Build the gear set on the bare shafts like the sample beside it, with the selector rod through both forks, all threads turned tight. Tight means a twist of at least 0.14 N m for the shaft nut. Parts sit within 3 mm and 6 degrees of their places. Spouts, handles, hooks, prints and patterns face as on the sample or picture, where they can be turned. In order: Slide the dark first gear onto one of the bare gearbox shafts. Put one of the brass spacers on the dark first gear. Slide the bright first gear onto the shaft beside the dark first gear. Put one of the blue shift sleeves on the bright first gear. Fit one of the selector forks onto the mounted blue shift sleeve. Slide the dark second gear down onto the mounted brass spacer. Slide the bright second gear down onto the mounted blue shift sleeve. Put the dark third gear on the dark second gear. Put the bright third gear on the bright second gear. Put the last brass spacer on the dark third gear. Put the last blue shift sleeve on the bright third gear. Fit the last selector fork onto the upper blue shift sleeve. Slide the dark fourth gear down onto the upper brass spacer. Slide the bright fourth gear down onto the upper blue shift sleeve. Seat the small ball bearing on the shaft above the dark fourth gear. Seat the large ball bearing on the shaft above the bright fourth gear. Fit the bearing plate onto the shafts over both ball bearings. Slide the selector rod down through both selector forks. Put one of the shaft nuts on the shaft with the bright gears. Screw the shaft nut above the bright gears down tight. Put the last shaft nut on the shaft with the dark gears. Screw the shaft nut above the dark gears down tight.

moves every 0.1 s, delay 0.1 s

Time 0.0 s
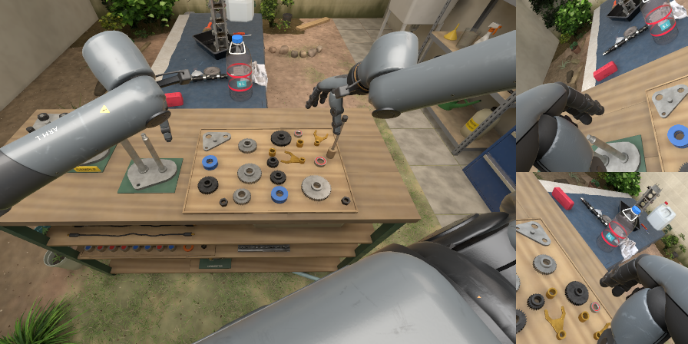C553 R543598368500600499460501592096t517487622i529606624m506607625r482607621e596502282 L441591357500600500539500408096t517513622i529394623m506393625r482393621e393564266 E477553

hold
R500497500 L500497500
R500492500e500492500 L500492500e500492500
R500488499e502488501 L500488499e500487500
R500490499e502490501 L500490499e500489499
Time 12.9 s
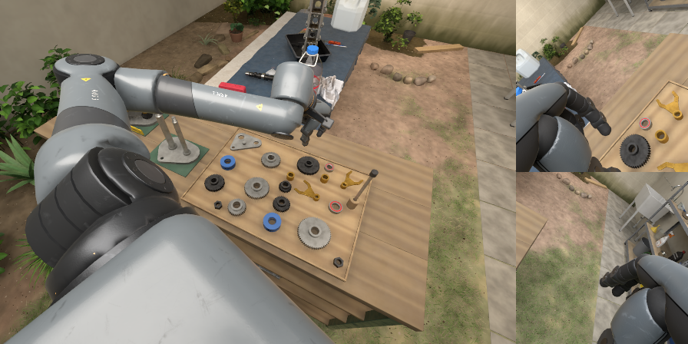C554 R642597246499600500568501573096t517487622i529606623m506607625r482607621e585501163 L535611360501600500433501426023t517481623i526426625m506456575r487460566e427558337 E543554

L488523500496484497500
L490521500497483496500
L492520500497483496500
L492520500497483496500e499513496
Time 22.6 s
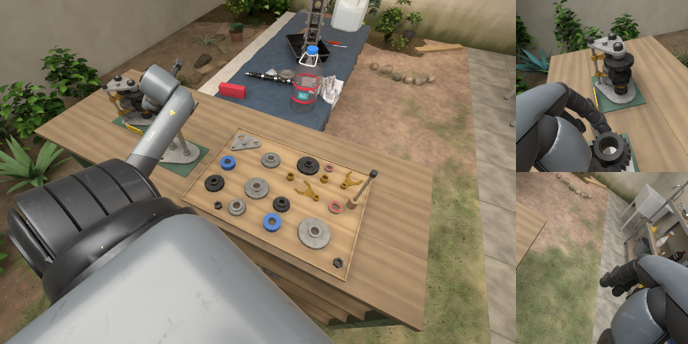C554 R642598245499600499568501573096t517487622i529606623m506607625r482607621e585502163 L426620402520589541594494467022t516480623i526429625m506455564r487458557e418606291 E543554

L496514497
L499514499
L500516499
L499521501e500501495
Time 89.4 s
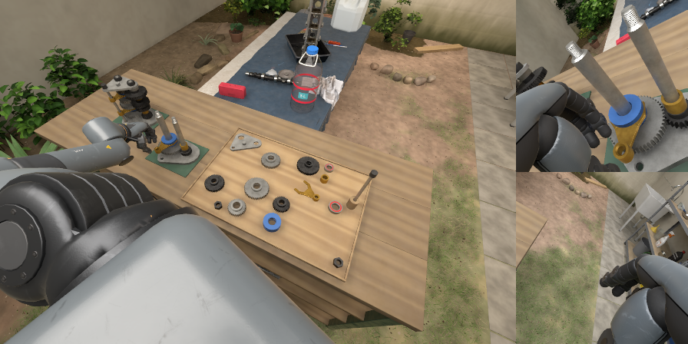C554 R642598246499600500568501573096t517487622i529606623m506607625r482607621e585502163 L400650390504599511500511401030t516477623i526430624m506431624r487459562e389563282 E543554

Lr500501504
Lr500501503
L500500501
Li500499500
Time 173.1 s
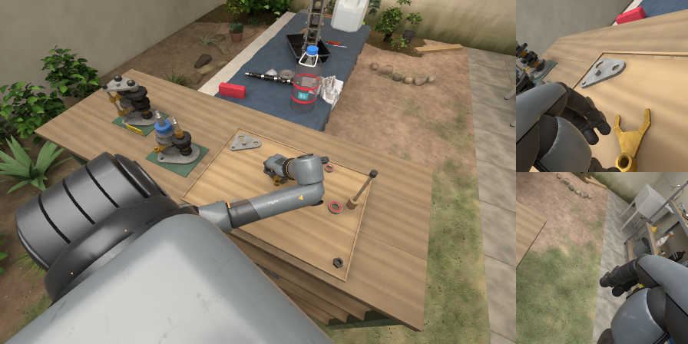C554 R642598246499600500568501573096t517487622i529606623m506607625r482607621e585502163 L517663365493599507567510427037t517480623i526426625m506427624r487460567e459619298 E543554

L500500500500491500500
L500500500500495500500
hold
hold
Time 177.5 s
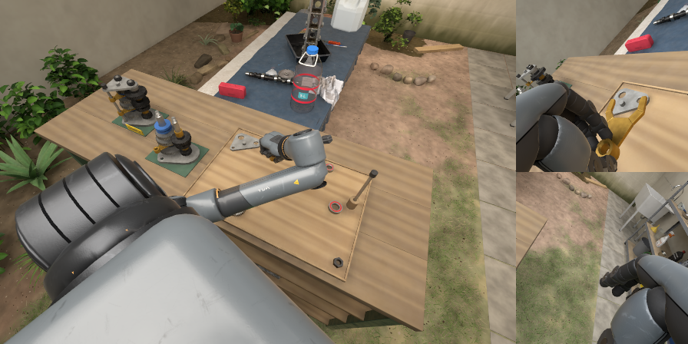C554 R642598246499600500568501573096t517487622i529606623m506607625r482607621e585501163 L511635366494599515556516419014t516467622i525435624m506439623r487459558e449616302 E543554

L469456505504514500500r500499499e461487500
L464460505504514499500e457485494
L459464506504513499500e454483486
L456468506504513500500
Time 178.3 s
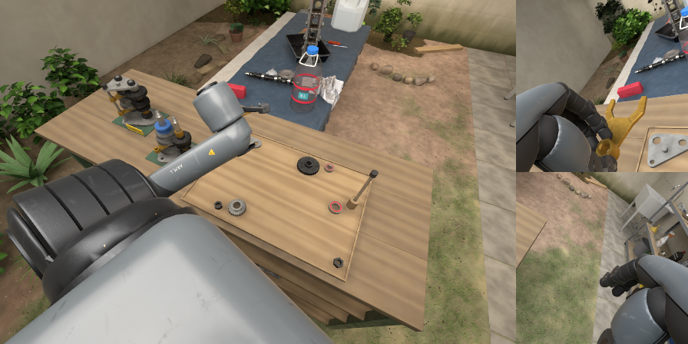C554 R642598246499600500568501573096t517487622i529606623m506607625r482607621e585502163 L478603372503596526522525406014t516467622i525435624m506439623r486457556e416604290 E543554

L453494508e539529470
L449498508e512509479
L445503509e493498482
L444506509
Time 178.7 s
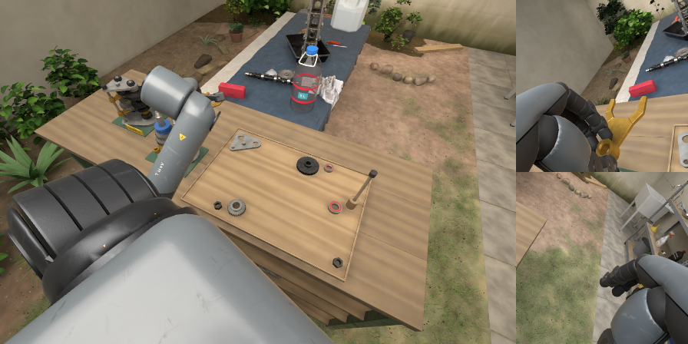C554 R642598246499600500568501573096t517487622i529606623m506607625r482607621e584502163 L455599375502596527522525406014t516467622i525435624m506439623r486457556e427615276 E543554

L445509508
L448513507
L451518508
L452522508
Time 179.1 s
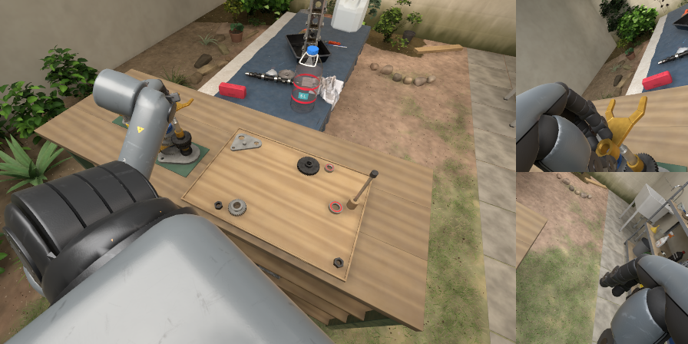C554 R642598246499600500568501573096t517487622i529606623m506607625r482607621e586502163 L432603379502596526522525406014t516467622i525435624m506439623r486457556e424613269 E543554

L454526507
L456531506
L460536506
L465541505
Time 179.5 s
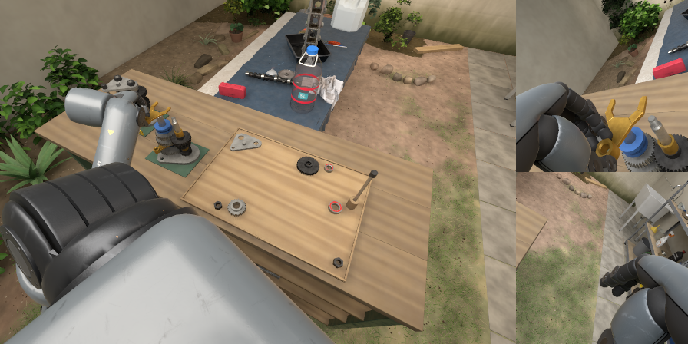C554 R642598246499600500568501573096t517487622i529606623m506607625r482607621e585502163 L409617383502596526522525406014t516467622i525435624m506439623r486457556e421611264 E543554

L474545504
L482548503
L490542502
L496532501
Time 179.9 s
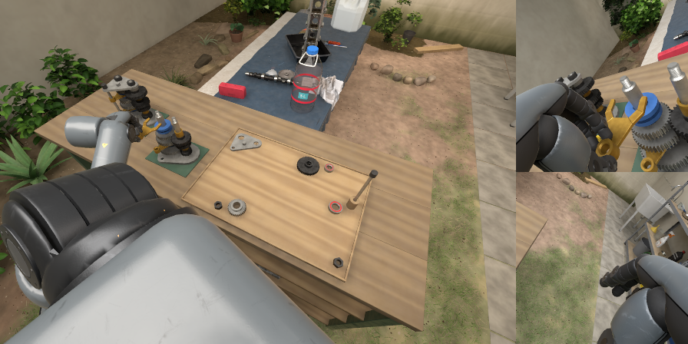C554 R642598246499600500568501573096t517487622i529606623m506607625r482607621e585502163 L398634385502596527522526406014t516467622i525435624m506439623r486457556e422611263 E543554

L499519500
hold
hold
L501499500
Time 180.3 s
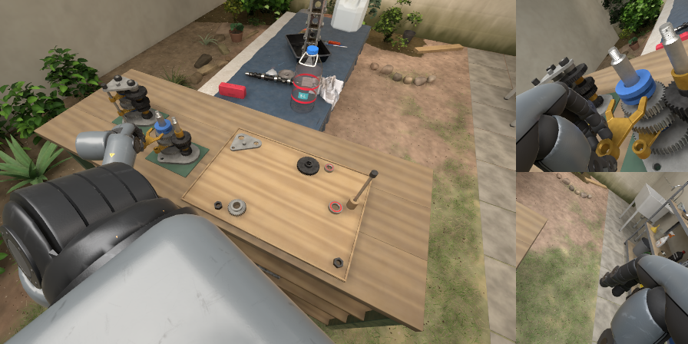C554 R642598246499600499568501573096t517487622i529606623m506607625r482607621e585502163 L396644385502596527523526406014t516467622i525435624m506439623r486457556e424612263 E543554

Lt504480493i499514495
hold
L501500500501499499500
hold
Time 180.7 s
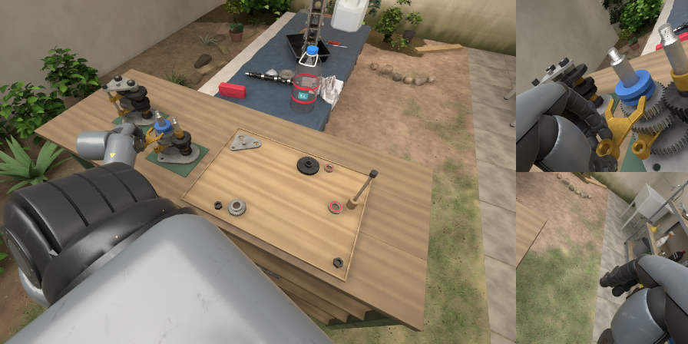C554 R642598246499600500568501573096t517487622i529606623m506607625r482607621e585502163 L397644385502596527523526406014t517467623i525435624m506439623r486457556e424612263 E543554

L502499500501499499500
hold
L501499500500499499500
L501500501500498499500
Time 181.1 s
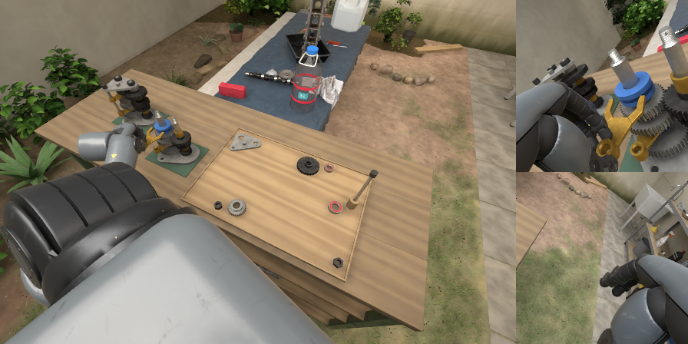C554 R642598246499600500568501573096t517487622i529606623m506607625r482607621e585502163 L397644385503596528524526407014t517468623i525435624m506439623r486457556e425613263 E543554

L502500501501498499500
L502500501501499499500
L502499502
L502499503
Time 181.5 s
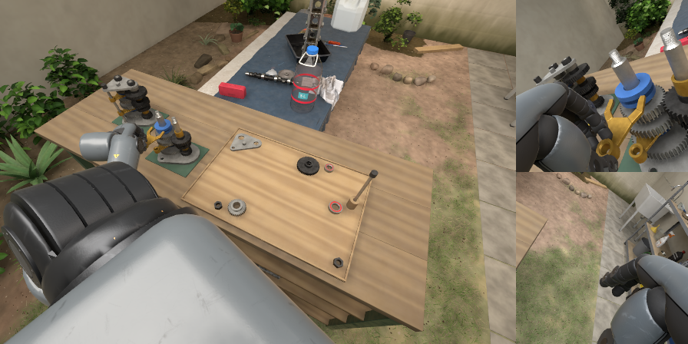C554 R642598246499600499568501573096t517487622i529606623m506607625r482607621e585502163 L398644386504596529527527407014t517468623i525435624m506439623r486457556e426614263 E543554

L502500504
L502500504
L502499504
L500500500t503479493m500507498
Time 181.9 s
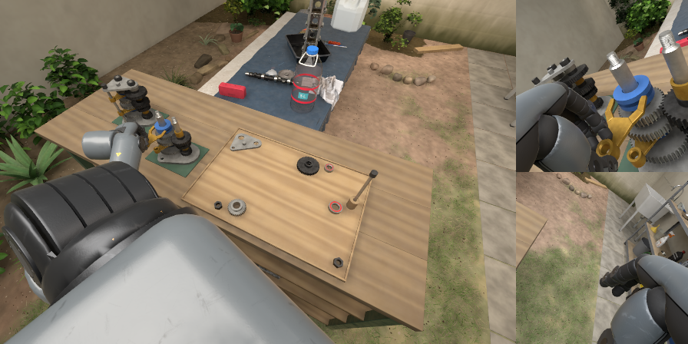C554 R642598246499600500568501573096t517487622i529606623m506607625r482607621e585502163 L399644387504596529527527407014t517468623i525436624m506439623r486457556e426614265 E543554

L500499499
hold
hold
hold
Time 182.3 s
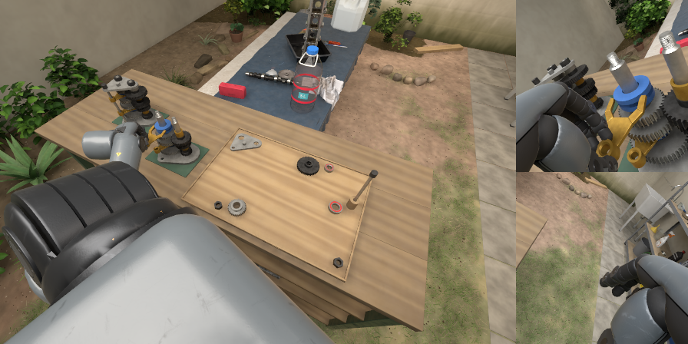C554 R642598246499600500568501573096t517487622i529606623m506607625r482607621e585502163 L399644387504596529527527407014t516468623i525436624m506439624r486457556e426614265 E543554

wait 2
L501501500
L501502501
L501502501
L501502501
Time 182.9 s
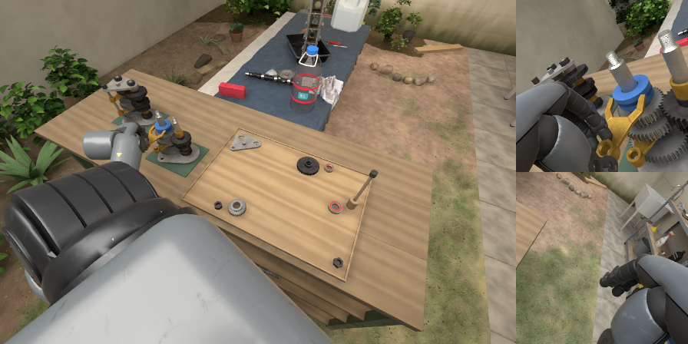C554 R642598246499600500568501573096t517487622i529606623m506607625r482607621e585502163 L399644387504596529527527407014t516468623i525436624m506440624r486457556e427614265 E543554

L501503501500500499500
L501503501499500498500
L500501501498500498500
L500500502497500498500
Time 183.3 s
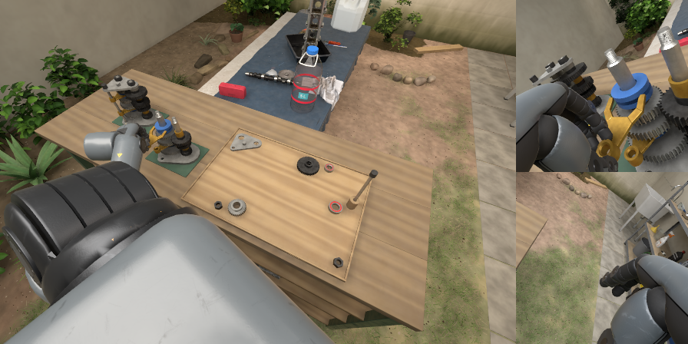C554 R642598246499600500568501573096t517487622i529606623m506607625r482607621e585502163 L399646387506596528527525407014t516468623i525436624m506440624r486457556e426614266 E543554

L500498502496500497500
L500497501495500497500
L500495502493500500500
L501494502493500504500
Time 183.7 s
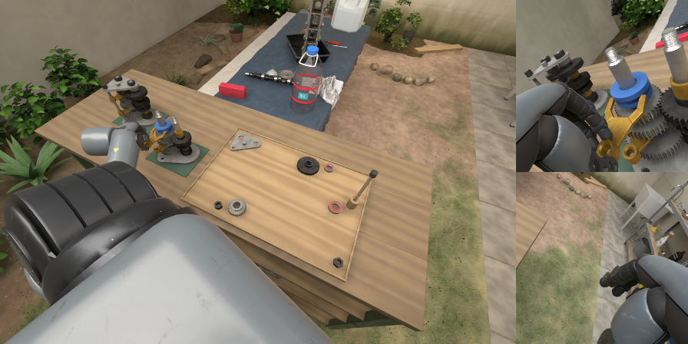C554 R642598246499600500568501573096t517487622i529606623m506607625r482607621e585502163 L399645388509597523528519406014t516468623i525436624m506440624r486457556e424613268 E543554

L502493502494501506500
L502493502495501507500
L501495502497500506500
hold
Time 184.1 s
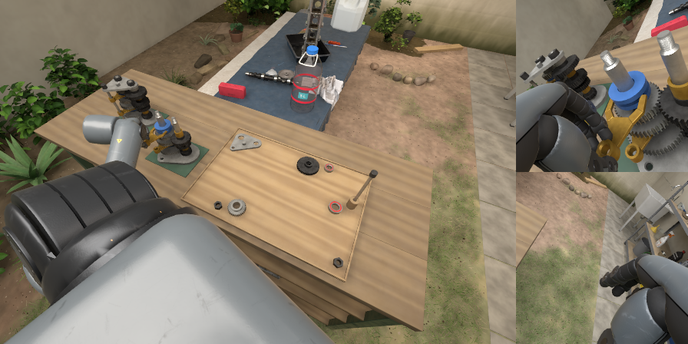C554 R642598246499600500568501573096t517487622i529606623m506607625r482607621e585502163 L399642388500599513526512404014t516468623i525436624m506440624r486457556e422612272 E543554

L500499500
hold
hold
L500499501
L501498503500501499500
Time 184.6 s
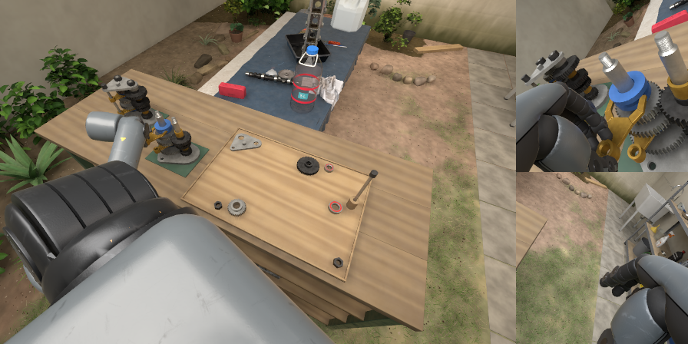C554 R642598246499600500568501573096t517487622i529606623m506607625r482607621e585502163 L399642389499599512526512404014t516468623i525436624m506440624r486457556e422612272 E543554

L502498504
L502498505
L502498505
L502498504500500500500
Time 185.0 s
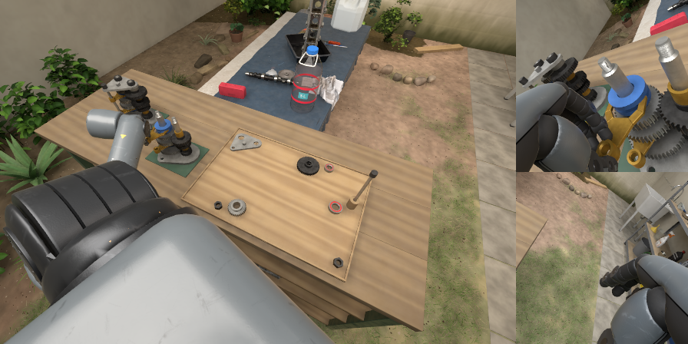C554 R642598246499600500568501573096t517487622i529606623m506607625r482607621e585502163 L400642391500599512525512404014t516468623i525436624m506440624r486457556e422612274 E543554

L503499504
L503499504
L503499504
L502499505
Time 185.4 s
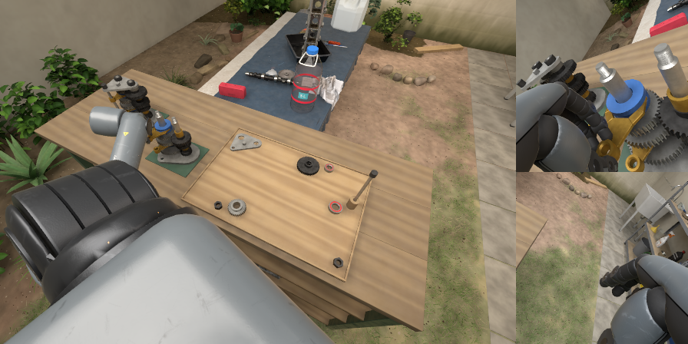C554 R642598246499600500568501573096t517487622i529606623m506607625r482607621e585502163 L401641392500599512526511404014t516468623i525436624m506440624r486457556e422612276 E543554

L502499505
L503499504
L502499503
L501499501
